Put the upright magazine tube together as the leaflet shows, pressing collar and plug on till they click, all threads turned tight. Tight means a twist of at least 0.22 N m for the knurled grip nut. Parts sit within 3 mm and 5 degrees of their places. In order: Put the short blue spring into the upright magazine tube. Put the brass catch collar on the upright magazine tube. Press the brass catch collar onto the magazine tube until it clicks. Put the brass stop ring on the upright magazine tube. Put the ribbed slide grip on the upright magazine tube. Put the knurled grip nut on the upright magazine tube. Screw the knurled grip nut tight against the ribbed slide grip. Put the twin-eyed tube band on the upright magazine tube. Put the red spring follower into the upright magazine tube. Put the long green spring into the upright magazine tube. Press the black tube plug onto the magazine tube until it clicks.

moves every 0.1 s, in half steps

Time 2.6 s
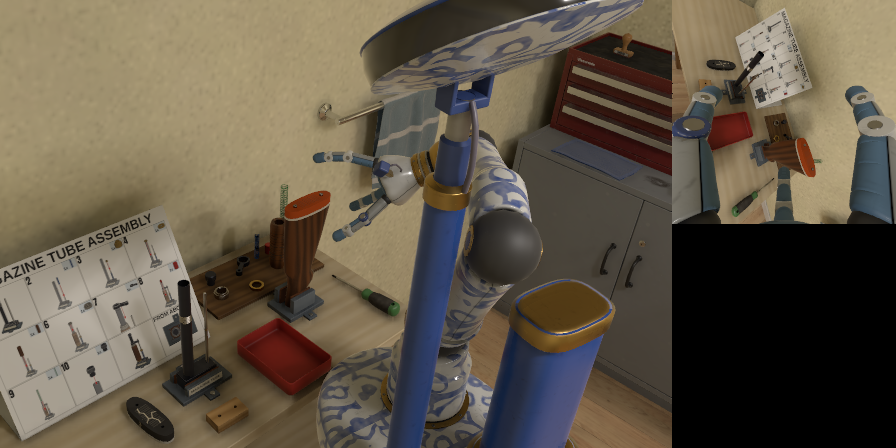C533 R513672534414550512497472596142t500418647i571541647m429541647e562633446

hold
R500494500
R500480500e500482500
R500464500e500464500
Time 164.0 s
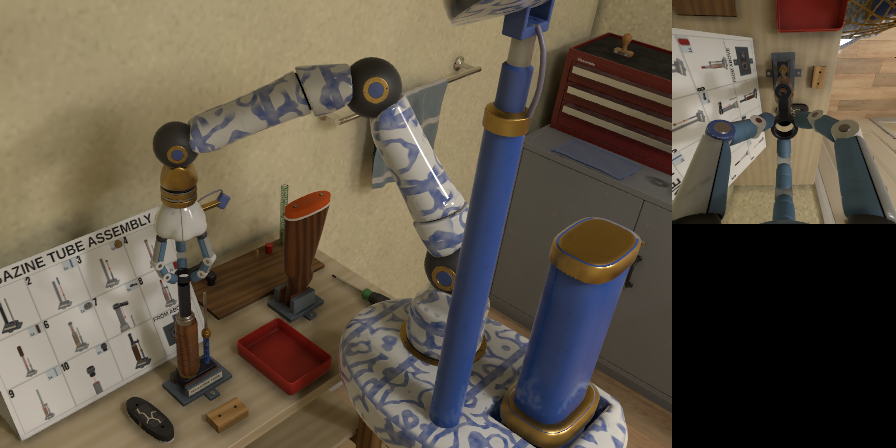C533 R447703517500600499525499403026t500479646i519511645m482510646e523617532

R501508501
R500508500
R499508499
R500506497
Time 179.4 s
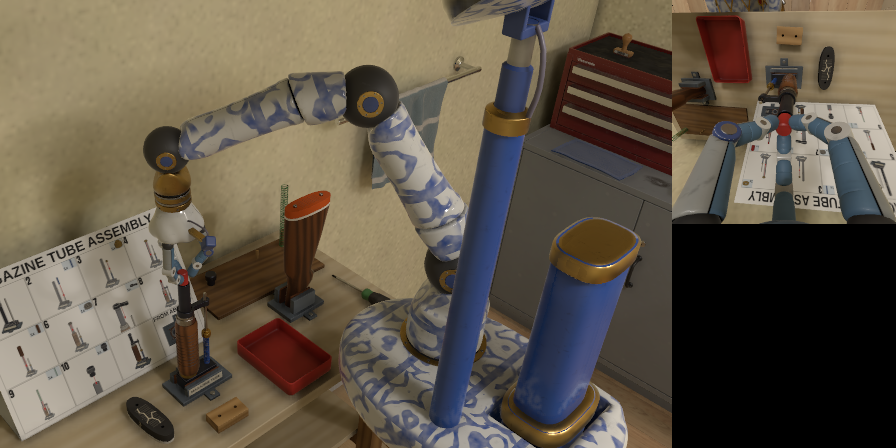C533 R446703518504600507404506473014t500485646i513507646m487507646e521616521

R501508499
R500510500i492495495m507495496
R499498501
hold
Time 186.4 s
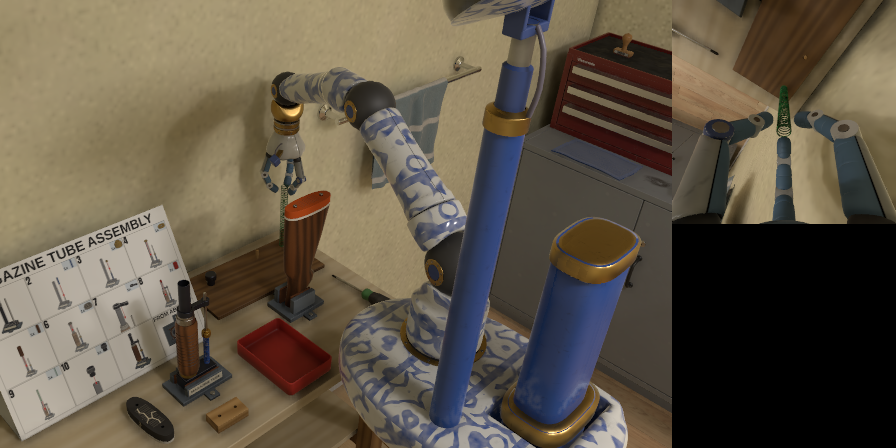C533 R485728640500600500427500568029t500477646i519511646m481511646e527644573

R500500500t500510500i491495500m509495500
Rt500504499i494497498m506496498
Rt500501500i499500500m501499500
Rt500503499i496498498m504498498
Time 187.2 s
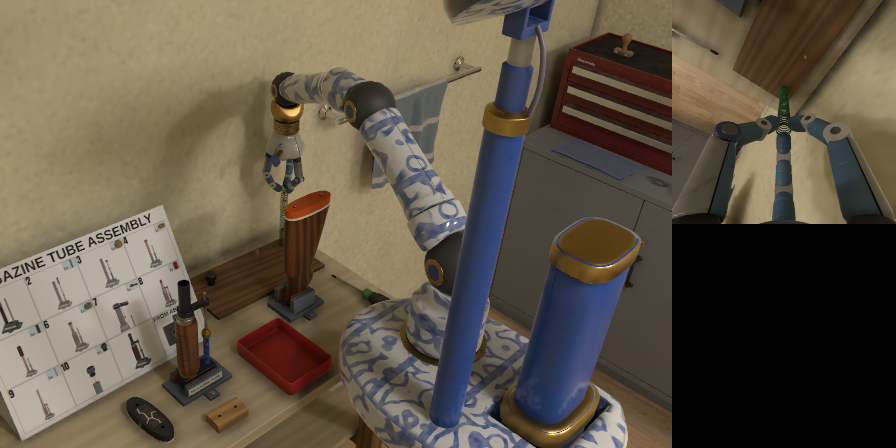C533 R485728640500600500427500568012t500486645i512507645m488507645e527644573

hold
hold
R500478500
R500454500
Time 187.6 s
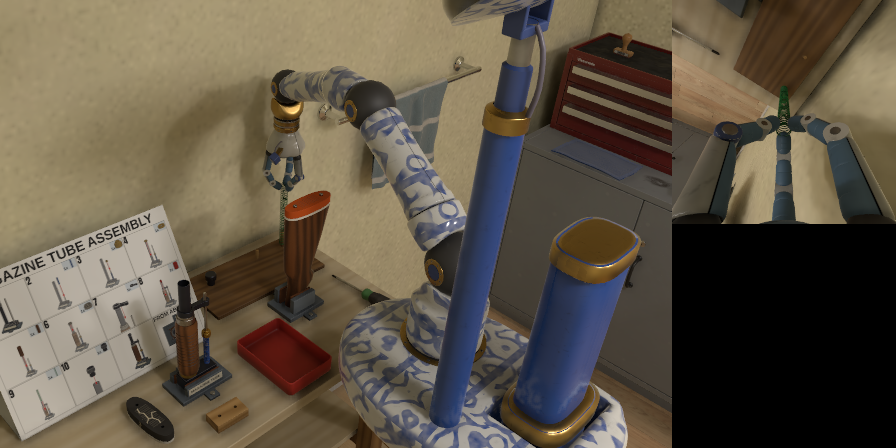C533 R485725640500600500427500568011t500486645i512507645m488507645e527643573

R501436499
R500430494
R496426479500502503500
R489426458501502504500
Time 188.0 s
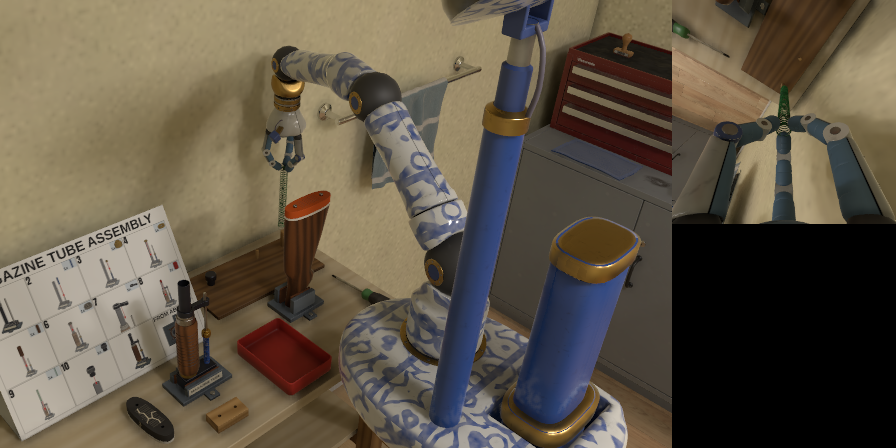C533 R485710637499600501427498569011t500486645i512507645m488507645e528638570

R485430433501500504500
R481438418500500506500
R479444408501500507500
R478448407501500507500
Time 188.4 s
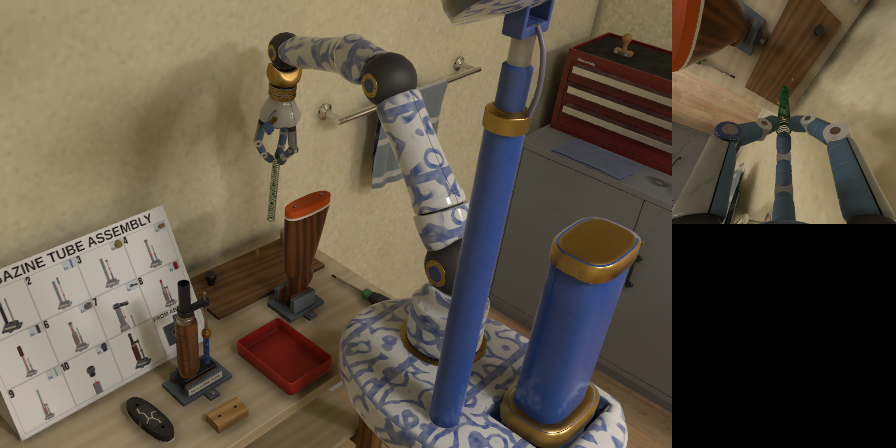C533 R481698620494600503427494568011t500486645i512507645m488507645e532623556

R479452405500500506500
R478454404499502507500
R478456404499502507500
R478458404500500506500
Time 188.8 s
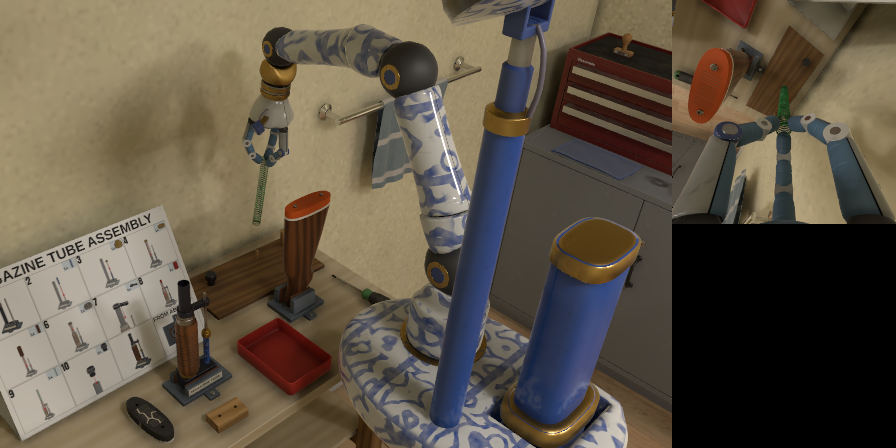C533 R476689602489599504428490569011t500486645i512507645m488507645e538613542

R477460402500500506500
R477460402501500507500
R477460402501500507500
R477462402499500507500
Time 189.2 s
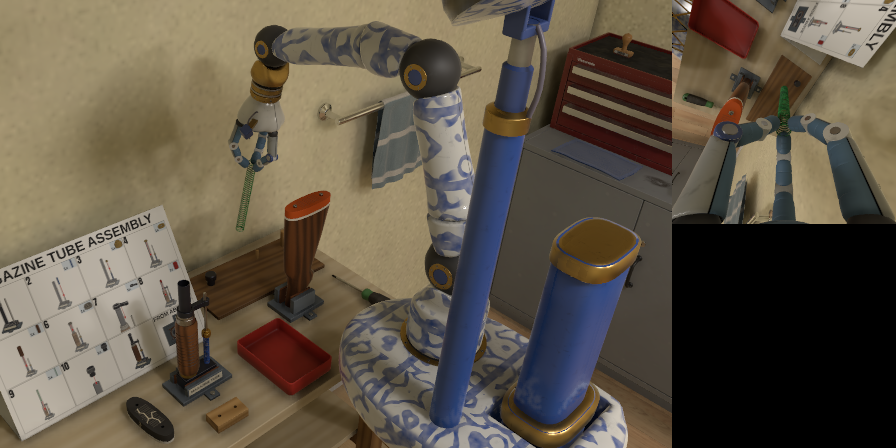C533 R471680579484599505429485569011t500486645i512507645m488507645e545607529

R477464402499500507500
R477464399500500506500
R477464399501502507500
R477466399501502507500
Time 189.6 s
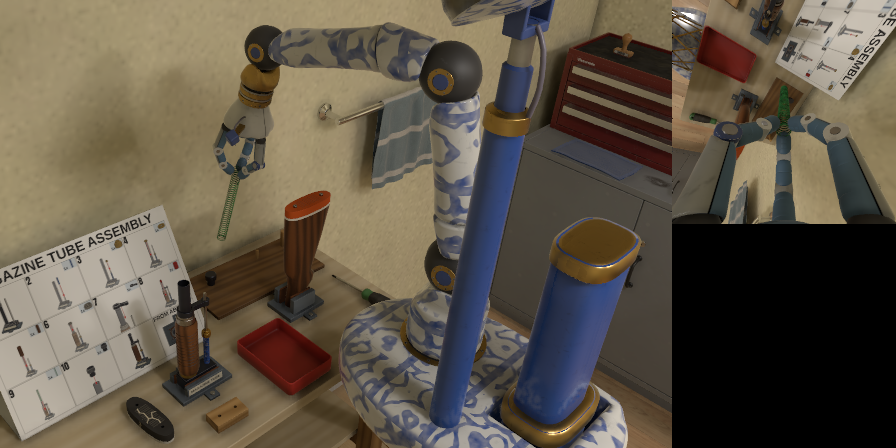C533 R466673558479598507431480569011t500486645i512507645m488507645e551604520

R477468399499500507500
R477468399499500507500
R477470399
R477470399500500503500
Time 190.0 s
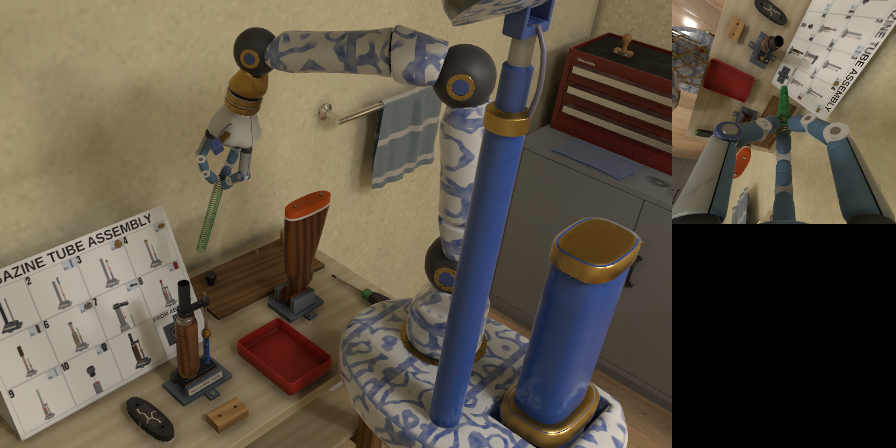C533 R461667539476597507432478570011t500486645i512507645m488507645e555603515

R476474405
R476478414
R483486432
R488492450
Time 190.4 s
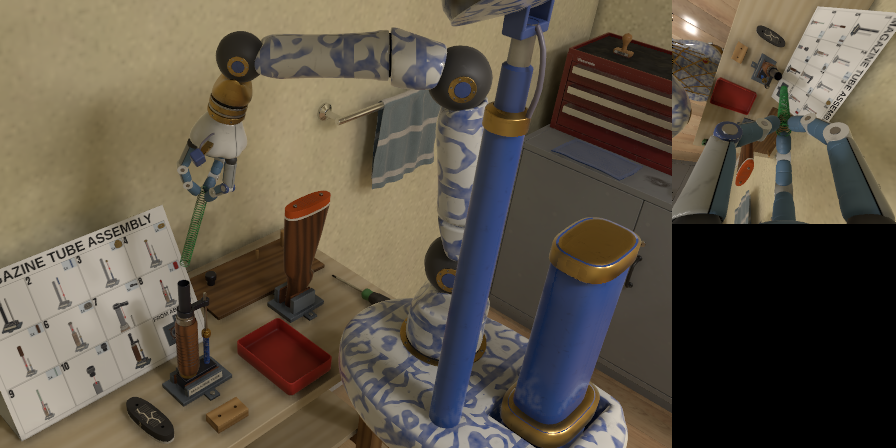C533 R457662521475597507432477570011t500486645i512507645m488507645e554604513

R494498475
R497500491
R500500500
hold
Ri477485484
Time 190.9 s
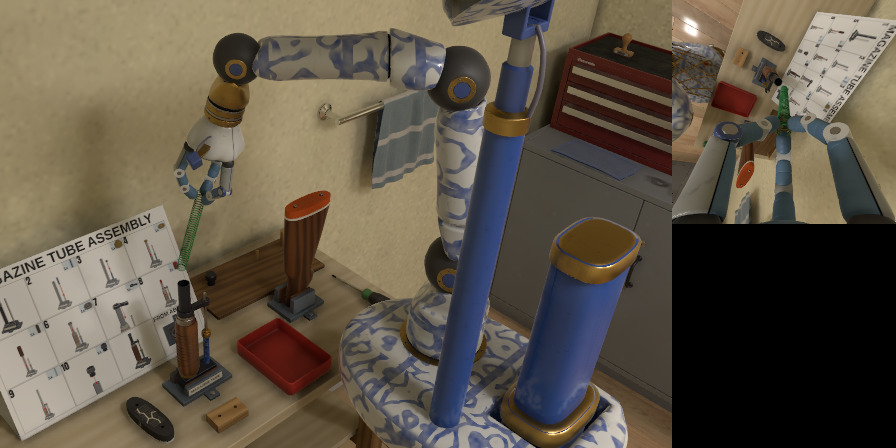C533 R456662518475597507432477570011t500486645i512507645m488507645e553604513

R501502496
R503504494
R503504492
R503504492497500500500
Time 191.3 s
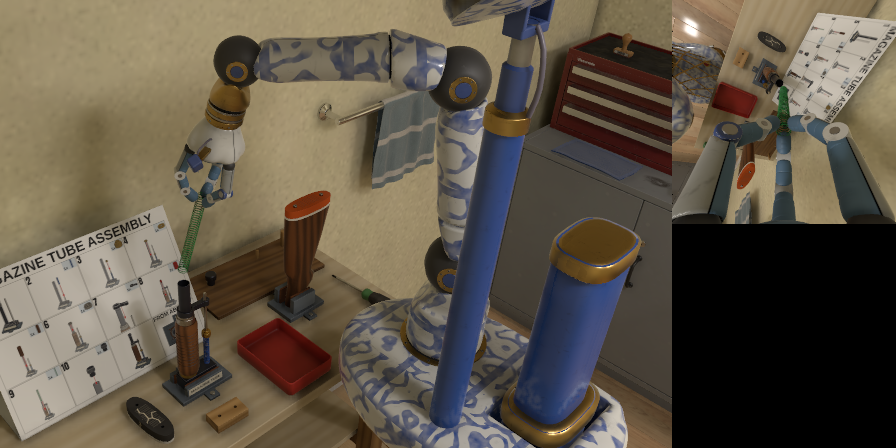C533 R457663516475597507432477570011t500486645i512507645m488507645e553604513

R503506492
R503508494
R503508494
R501508496
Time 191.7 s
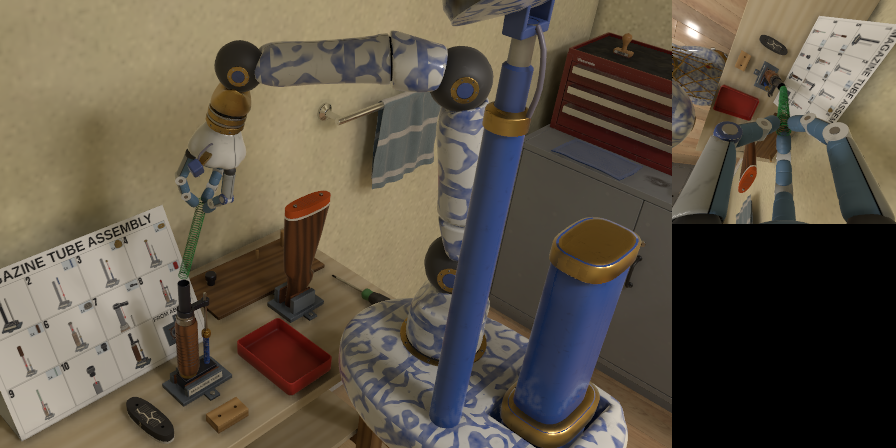C533 R457664515475597506432478570011t500486645i512507645m488507645e554604513

R501510499
R503510500
R506510500
R507510499
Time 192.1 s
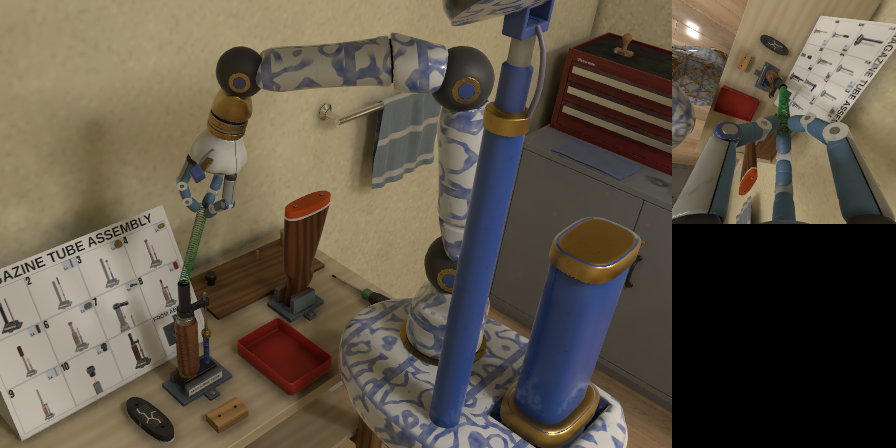C533 R458667515475597506432478570011t500486645i512507645m488507645e554604513

R506508497
R504510499
R500498500
hold
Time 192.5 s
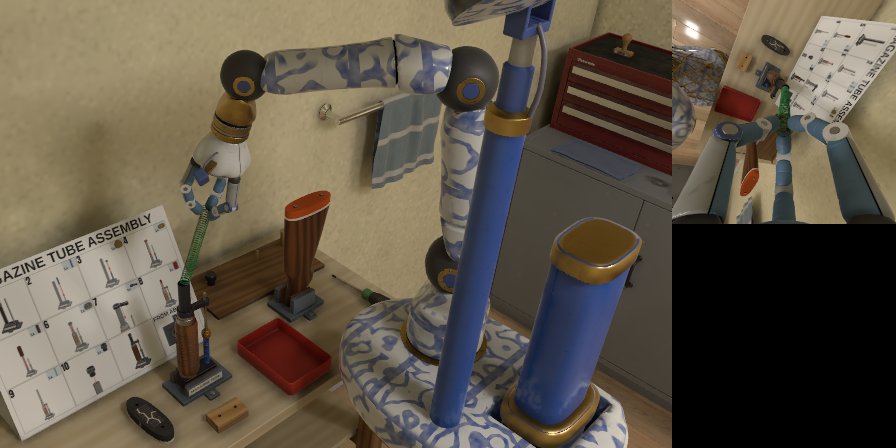C533 R459667514475597506432478570011t500486645i512507645m488507645e556603512

hold
hold
R500500500
hold
R500498500
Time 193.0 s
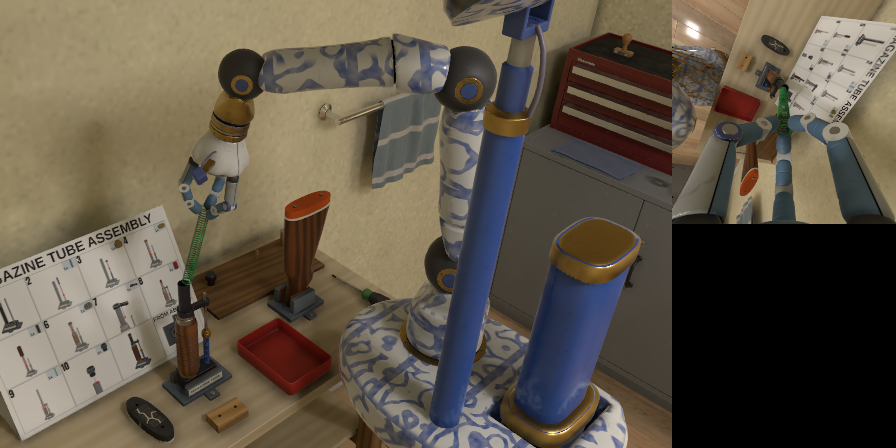C533 R458667514475597506432478570011t500486645i512507645m488507645e555603512

R503494500
R500492500
R497496503i476486482m523487484
R496502504500498500500
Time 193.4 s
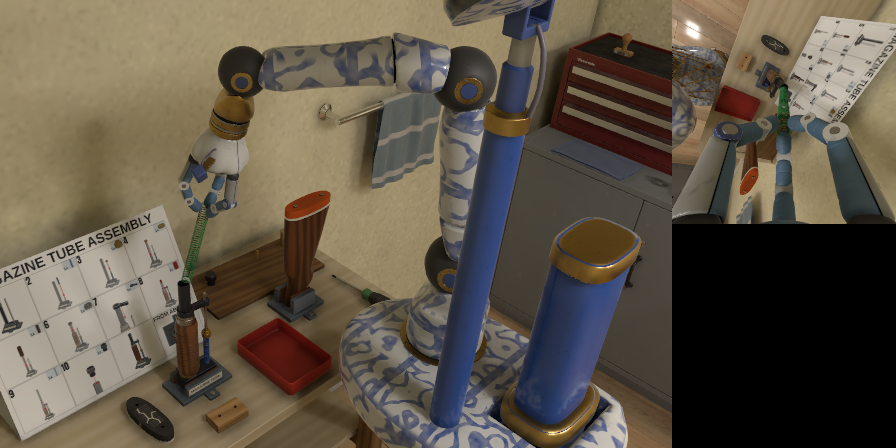C533 R458666514475597506432478570011t500486645i512507645m488507645e555603512

R500506503
R504508499
R506508497
R504510499
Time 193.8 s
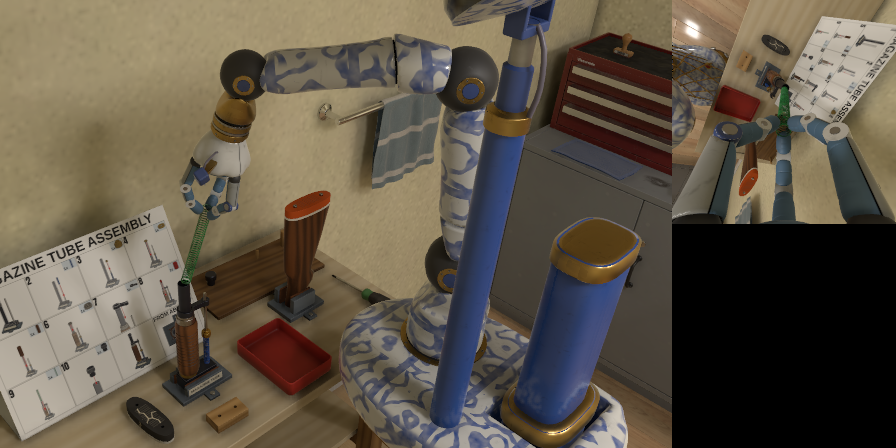C533 R459667514475597506431478569011t500486645i512507645m488507645e556603512

R499498501
hold
hold
hold
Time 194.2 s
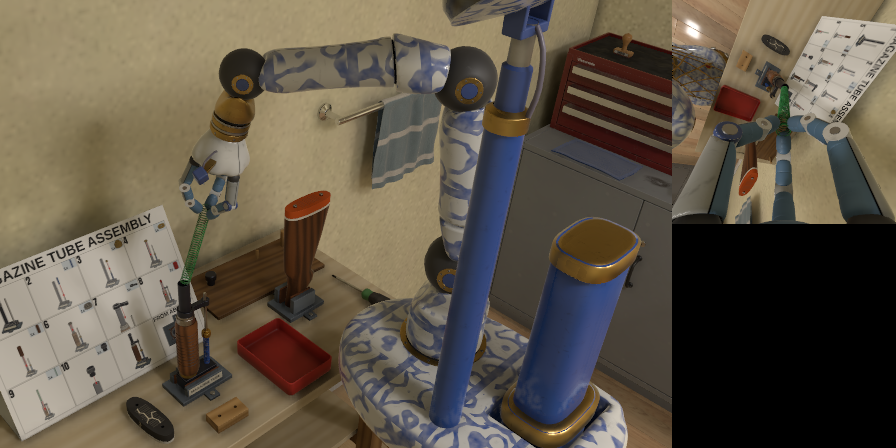C533 R459667515475597506431478569011t500486645i511507645m488507645e555603512

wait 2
R501498499
R501494499
R501492499i477486483m523487484
hold
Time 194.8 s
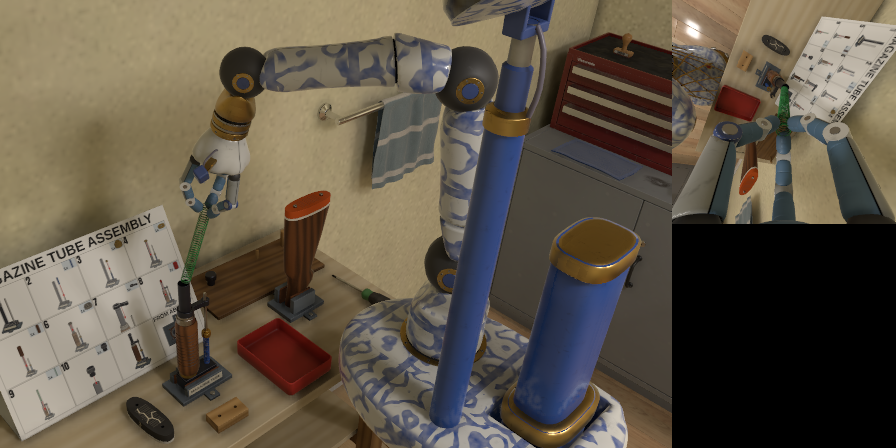C533 R459666514475597506431478569011t500486645i511507645m488506645e556603512

R501500499
R504506499
R506510500
R506508500
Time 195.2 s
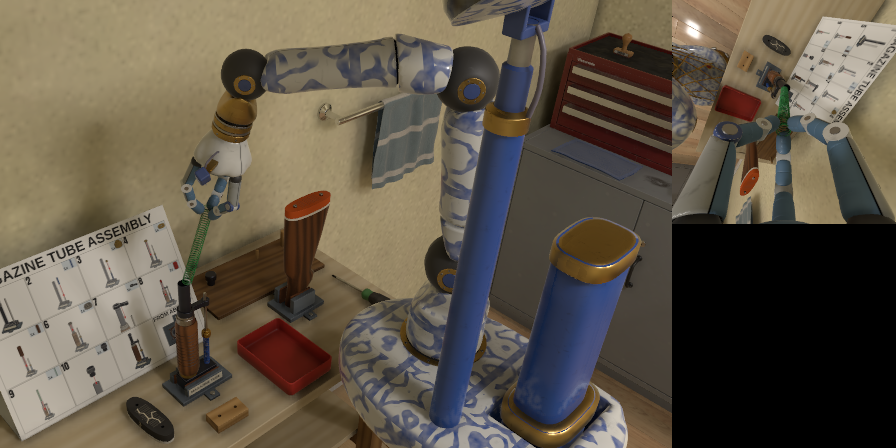C533 R459667514475597506431478569011t500486645i511507645m488506645e556603512

R504506499
R501508499
R499500501
R499498501
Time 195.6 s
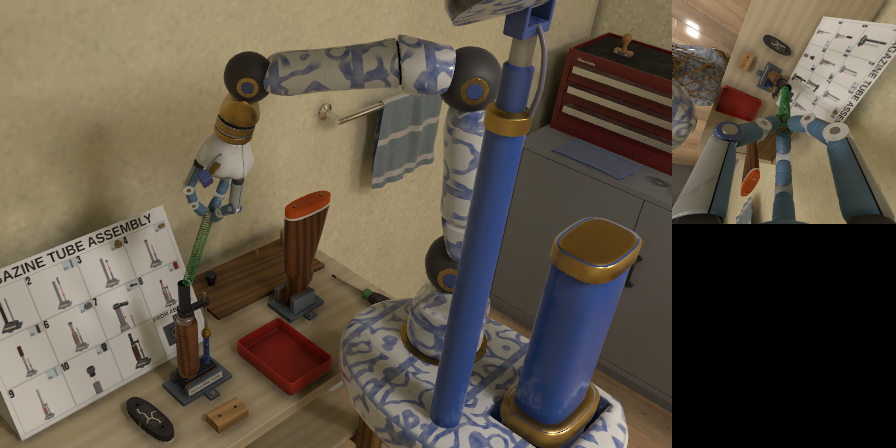C533 R460667514475597506431478569011t500486645i511507645m488506645e557603512

hold
hold
hold
hold
hold
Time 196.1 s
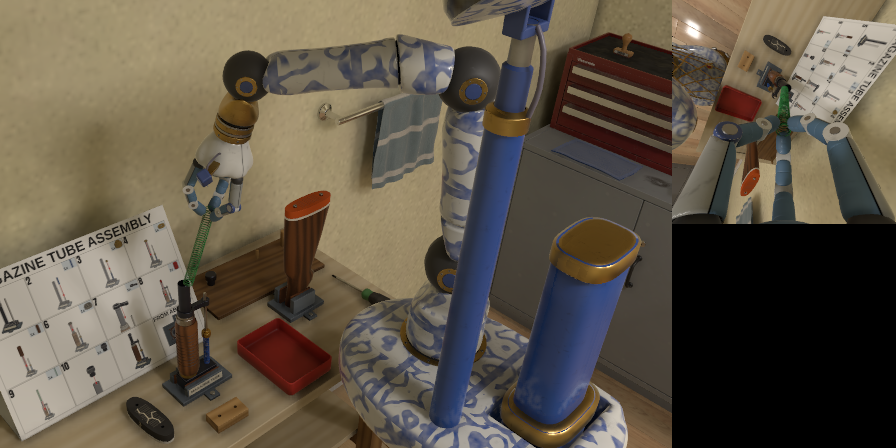C533 R460667514475597506431478569011t500486645i511507645m488506645e557603512

R497496500
R497492500
R494492500
R492494500
